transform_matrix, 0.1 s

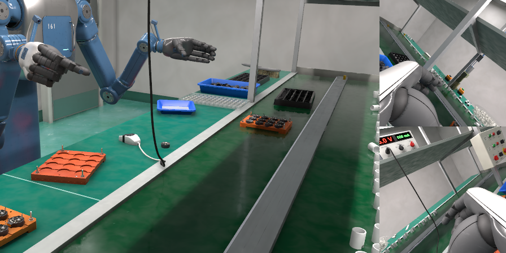R 659 -469 1001, 86 36 -35, 45 -87 20, 53, tips 21 14 177, 21 115 178, 9 62 106, -14 57 94, -30 56 85. L 711 299 996, 85 -49 -19, -51 -86 -7, 136, tips 21 15 175, 30 -148 177, 6 -149 178, -18 -150 173, -40 -147 146. Camera 1416 -1419 1196, -37 88 -28, 91 40 5
right matrix: 0.230 0.448 0.864 0.659 0.329 -0.871 0.364 -0.469 0.916 0.201 -0.348 1.001; gripper: 0.053; thumb: 0.021 0.014 0.177; index: 0.021 0.115 0.178; middle: 0.009 0.062 0.106; ring: -0.014 0.057 0.094; little: -0.030 0.056 0.085
left matrix: 0.128 -0.509 0.851 0.711 -0.161 -0.858 -0.489 0.299 0.979 -0.074 -0.192 0.996; gripper: 0.136; thumb: 0.021 0.015 0.175; index: 0.030 -0.148 0.177; middle: 0.006 -0.149 0.178; ring: -0.018 -0.150 0.173; little: -0.040 -0.147 0.146

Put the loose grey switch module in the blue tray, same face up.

right matrix: 0.321 0.488 0.811 0.685 0.373 -0.853 0.366 -0.441 0.870 0.186 -0.456 0.982; gripper: 0.041; thumb: 0.021 0.022 0.173; index: 0.022 0.104 0.163; ring: -0.015 0.057 0.094; little: -0.030 0.055 0.085
left matrix: 0.127 -0.510 0.851 0.711 -0.161 -0.857 -0.489 0.299 0.979 -0.075 -0.191 0.995
